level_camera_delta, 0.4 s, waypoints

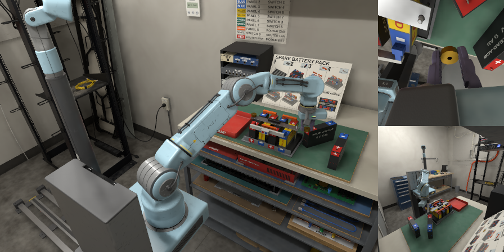R 436 687 979, 0 100 0, 99 0 -11, 25. Base. Camera 836, -5 54 84, 100 9 0

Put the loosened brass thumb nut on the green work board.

R505540486500567499475 B500500500
